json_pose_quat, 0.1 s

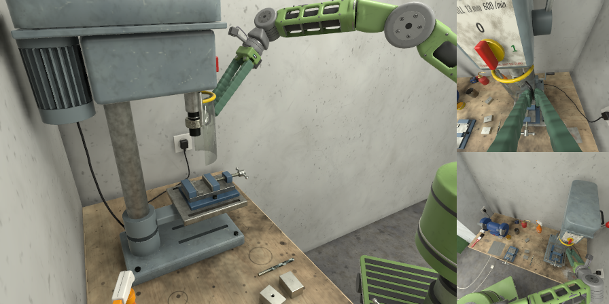R 110 -849 446, 55 -43 -72, -62 -78 -1, 6. Camera 919 -515 712, -85 -30 -44, -32 95 -2
{"arm": {"position": [0.110, -0.849, 0.446], "rotation": [0.120, 0.876, -0.306, 0.353], "gripper": 0.006}}

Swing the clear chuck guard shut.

{"arm": {"position": [0.112, -0.861, 0.446], "rotation": [0.120, 0.880, -0.293, 0.354], "gripper": 0.000}}
